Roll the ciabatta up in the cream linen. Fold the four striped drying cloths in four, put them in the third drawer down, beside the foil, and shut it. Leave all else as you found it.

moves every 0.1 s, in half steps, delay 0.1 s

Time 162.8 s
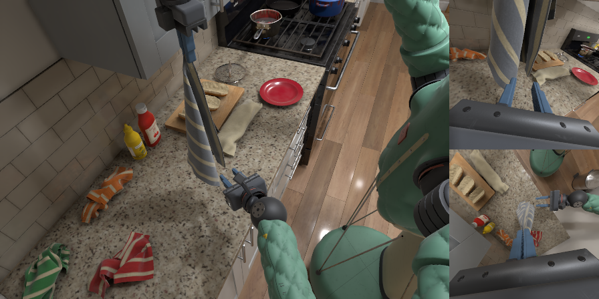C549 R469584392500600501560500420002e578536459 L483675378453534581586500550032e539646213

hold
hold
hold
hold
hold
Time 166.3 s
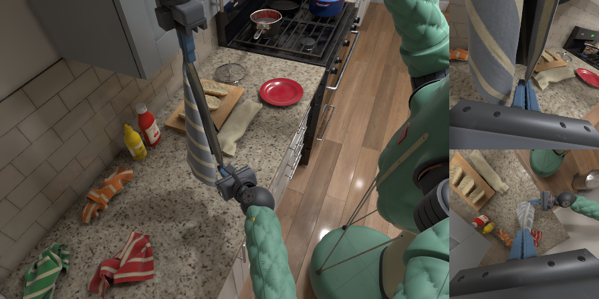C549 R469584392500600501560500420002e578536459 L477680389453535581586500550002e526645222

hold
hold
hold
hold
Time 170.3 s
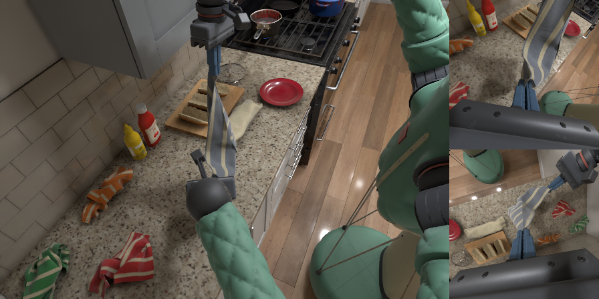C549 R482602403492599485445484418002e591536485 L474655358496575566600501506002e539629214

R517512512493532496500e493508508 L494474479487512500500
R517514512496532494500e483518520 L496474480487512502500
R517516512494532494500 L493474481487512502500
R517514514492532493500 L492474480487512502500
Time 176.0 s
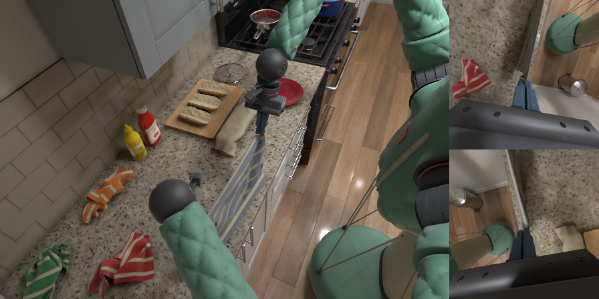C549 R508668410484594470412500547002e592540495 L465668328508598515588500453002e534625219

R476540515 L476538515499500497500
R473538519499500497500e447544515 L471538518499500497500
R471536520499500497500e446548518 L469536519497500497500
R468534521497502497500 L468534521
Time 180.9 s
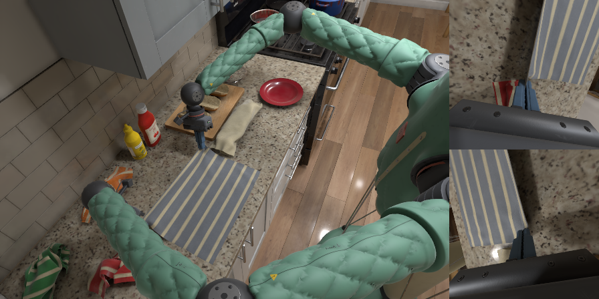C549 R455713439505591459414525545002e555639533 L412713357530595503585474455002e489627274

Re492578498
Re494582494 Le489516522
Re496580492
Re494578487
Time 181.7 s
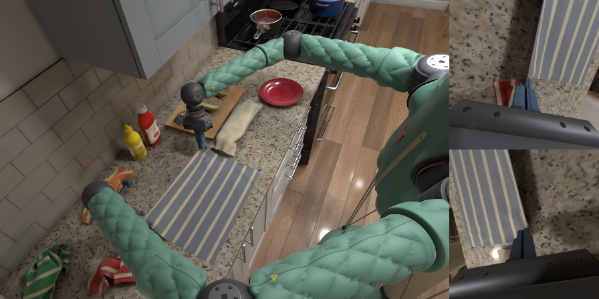C549 R455713439505591459414525545002e557669533 L412713357530595503585474455002e489627274

Re496574473
Re495574469
R506494500e493564468 L504492499
R509488497501500503500e493530481 L509486499501500503500
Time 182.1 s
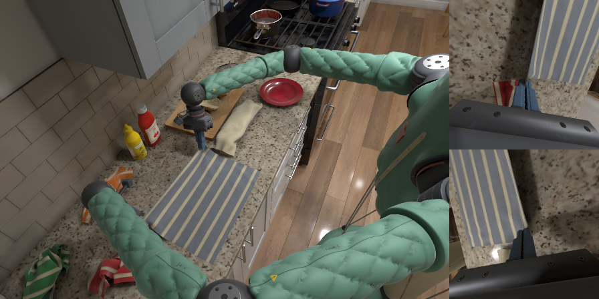C549 R455713439505591458414525545002e558684530 L412713357530595503585474455002e490627274

R514478496504500506500e496502494 L516476497503500505500
R523466495506500508500 L524466491503500509500
R530460491505500510500 L529460488506500513500
R533460488505500512500 L533458489508500513500e519488466
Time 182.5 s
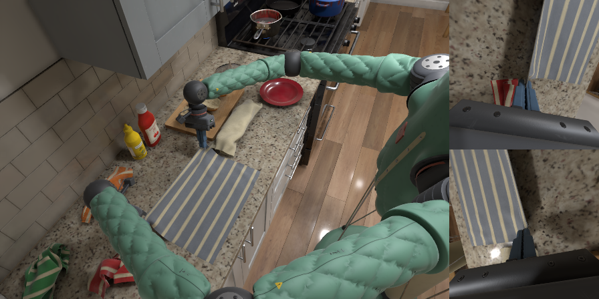C549 R458708437500592461413520546002e559682532 L415708355525597506587480454002e494624265

R533466488506500513500 L535466488507500511500
R535472488506500513500 L533472488506500513500
R538478487508500515500 L537478484508500515500
R540482486507500517500 L540480486510500516500
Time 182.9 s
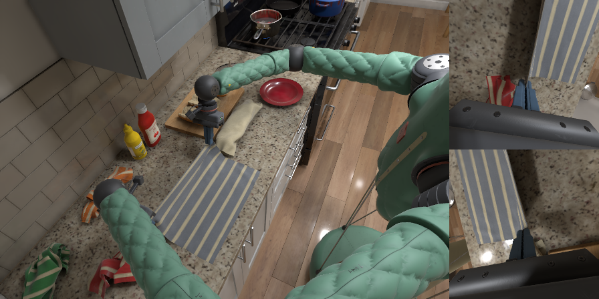C549 R465702434491594466412508547002e562679536 L422702352515598511588492454002e502622253

R543484484509500518500 L543482484509500518500e531502455
R545486483509500518500 L543484482509500518500
R544488481510500516500e505522497 L543488482509502518500
R541494484510500516500e504580474 L541494484509502518500
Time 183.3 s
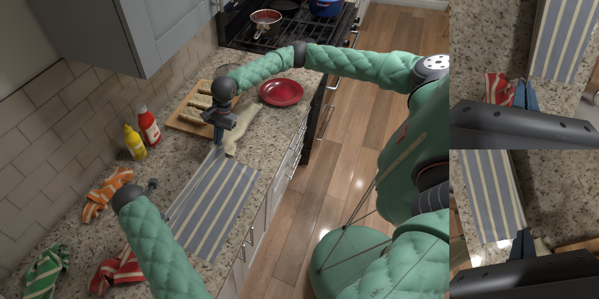C549 R474699430478594472412493547002e565680539 L431699348502598518588507454002e511623240

R538498485510500516500e506614460 L538496485508500515500
R538504487509500518500e509604459 L538502485508500515500
R541508484509500518500e512588464 L541504484509500518500
R543512482509500518500e514574469 L543508482511500518500
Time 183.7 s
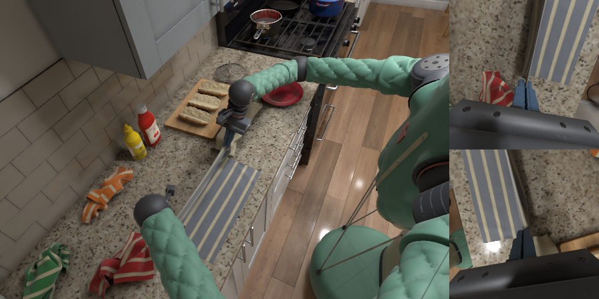C549 R482699427467592479414479546002e568701532 L439700345490596525586521454002e521627229

R544514481511500518500e514566471 L546512481511500518500
R543520482511500518500e517560478 L543516482509500518500
R489508515496500494500e494496500 L484496516496500494500
hold
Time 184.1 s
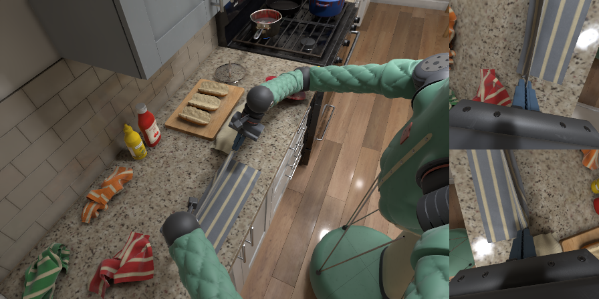C549 R488699424459590483416471545002e571706531 L446702340481593530584531456002e526631224

R491496516
hold
hold
R505494497
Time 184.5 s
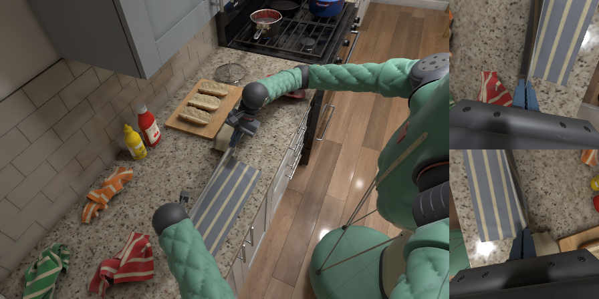C549 R486699427459589481416471545002e571705532 L443701343484595528585528455002e525629225

R499494502500500500500
L501496503
R498498499
R495498496501500498500
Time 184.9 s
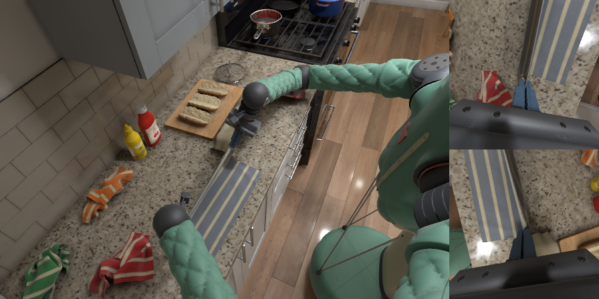C549 R486698427460589481416471545002e570704531 L443701343484595528585528455002e524629225

R490496493
R490496493
hold
R504498501499500502500
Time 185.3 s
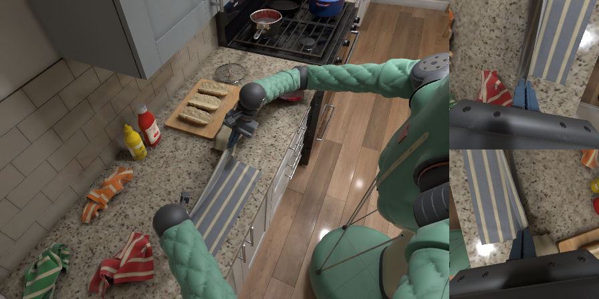C549 R483698425461590482415472545002e568704530 L443701343484595528585528455002e525629225

R506496502500500500500
hold
hold
hold
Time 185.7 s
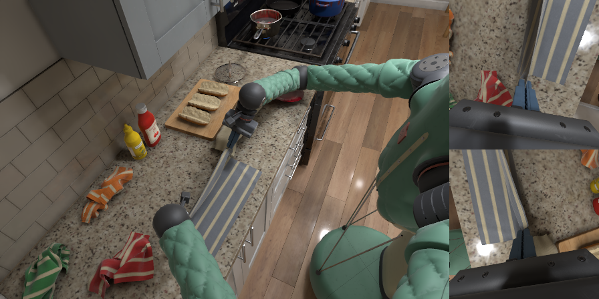C549 R484697425461590482415472545002e568704530 L443700343484595528585528455002e525629225

hold
hold
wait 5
R501490503e497494495 L502488501e491492508
R501474503e497480495 L502474501e491478508
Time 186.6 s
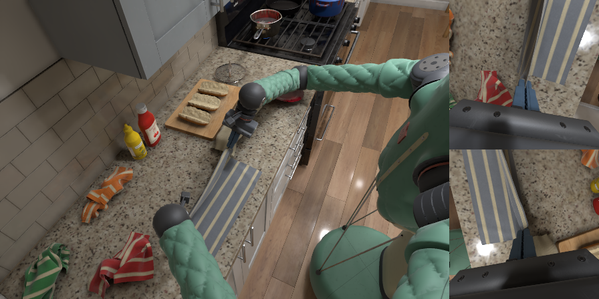C549 R484697425461590482415472545002e568703529 L443700343484595528585528455002e525629225

R504460501e497466495 L504460501e491462510
R506458500e497462497 L506456502e489460509
R504468499e497470497 L504464501e489468509
R502482501 Le488482511
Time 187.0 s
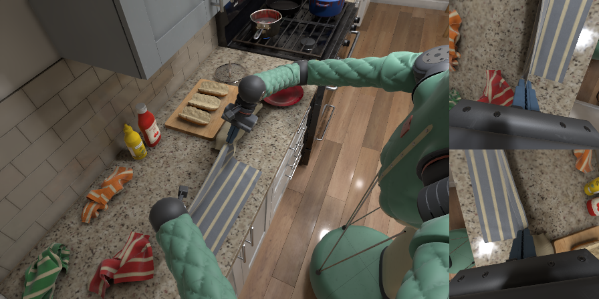C549 R484689425461590482415472545002e568695530 L443692343484595528585528455002e525621225

L502496501
hold
hold
hold
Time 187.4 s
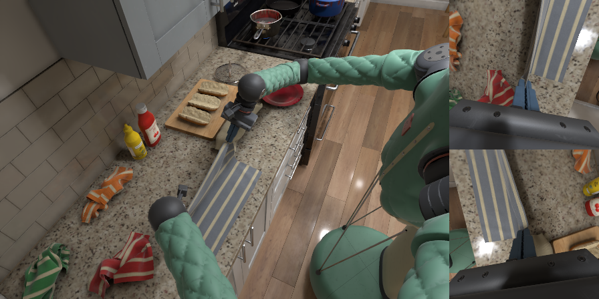C549 R483689425461590482415472545002e568695529 L443692343484595528585528455002e525620225

hold
hold
R504498501
hold
R502498501501498503500
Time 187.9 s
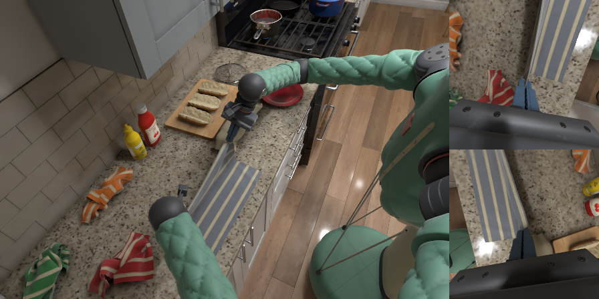C549 R484689425461590482415472545002e568695530 L443692343484595528585528455002e525620225

R502498501501494503500
R504496501503490503500
R504496501507484504500
R504496501509478505500
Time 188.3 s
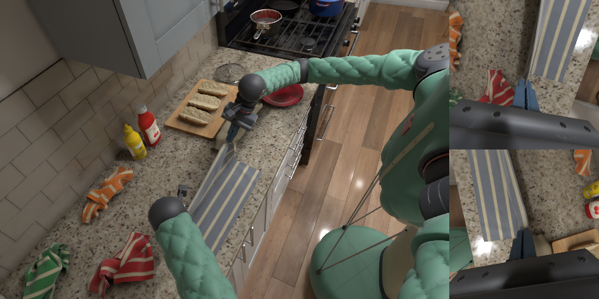C549 R484689425460590481413470539002e568694530 L443692343484595528585528455002e525620225

R503498503511476506500
R501498503511476506500
R502498501511476506500
R504496501511476506500
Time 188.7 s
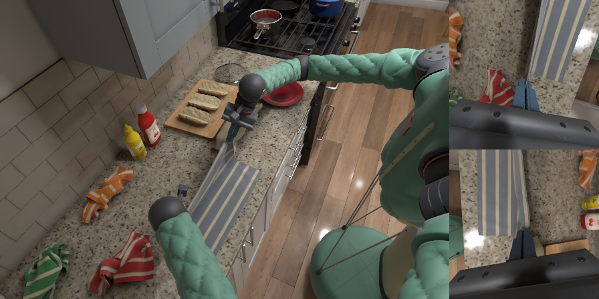C549 R484689425460590481409463518002e568691532 L443692343484595528585528455002e525620225

R504496501511476506500
R504498501511474506500
R502498501511474504500
R502496501511476504500
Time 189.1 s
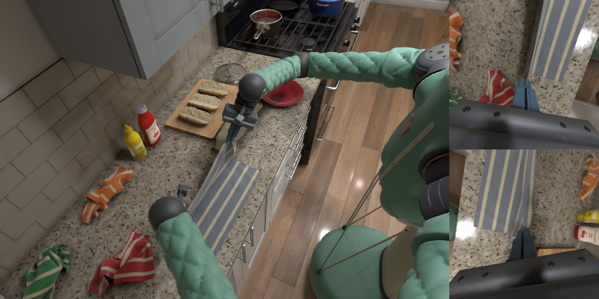C549 R484689425460590481408460500002e568688534 L443692343484595528585528455002e525620225

R504496501509476505500
R504498501509476505500
R504498501509476505500
R504496501509480505500
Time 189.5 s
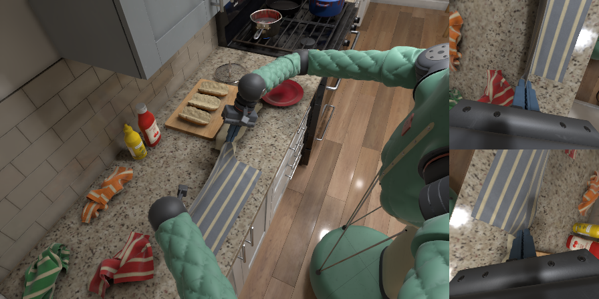C549 R484689425461590481412457478002e568685535 L443692343484595528585528455002e525620225

R503496503507486504500
R502496501503490503500
R502496501502496501500
hold
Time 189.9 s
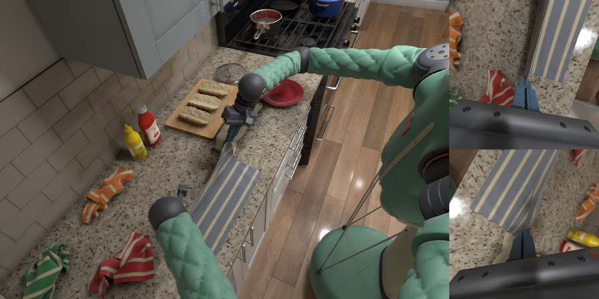C549 R484689425461590481415457470002e568684535 L443692343484595528585528455002e525620225

hold
R504498501
hold
hold
R504496499
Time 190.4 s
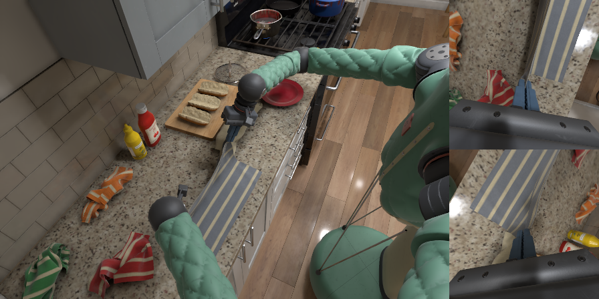C549 R484689425461590481415457470002e568684535 L443692343484595528585528455002e525620225

hold
hold
R504498501
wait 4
Re497494501
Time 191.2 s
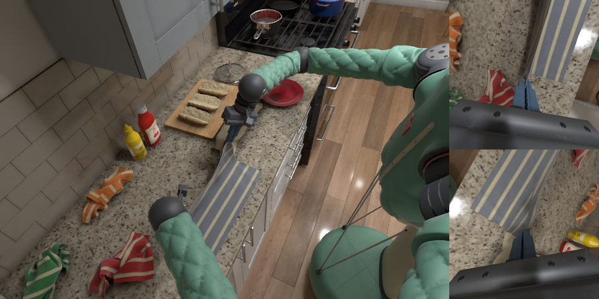C549 R484689425461590481415457470002e568684535 L443692343484595528585528455002e525620225

Re497474510
Re496452518
Re496442520
Re496438520
